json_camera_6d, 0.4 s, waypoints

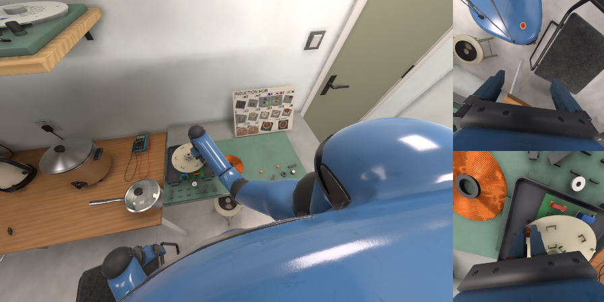R -131 49 858, 1 57 82, -77 53 -36, 13. L -307 445 616, 0 57 82, -79 51 -35, 94. Base. Camera 1620, 0 -57 -82
{"right": {"position": [-0.131, 0.049, 0.858], "rotation": [0.640, 0.627, -0.444, -0.769, 0.528, -0.362], "gripper": 0.013}, "left": {"position": [-0.307, 0.445, 0.616], "rotation": [0.619, 0.643, -0.451, -0.786, 0.509, -0.352], "gripper": 0.094}, "base": [0.000, 0.000, 0.000]}

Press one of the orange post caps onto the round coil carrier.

{"right": {"position": [-0.131, 0.052, 0.862], "rotation": [0.637, 0.628, -0.448, -0.771, 0.522, -0.365], "gripper": 0.000}, "left": {"position": [-0.307, 0.444, 0.616], "rotation": [0.619, 0.643, -0.451, -0.786, 0.509, -0.352], "gripper": 0.094}, "base": [0.000, 0.000, 0.000]}
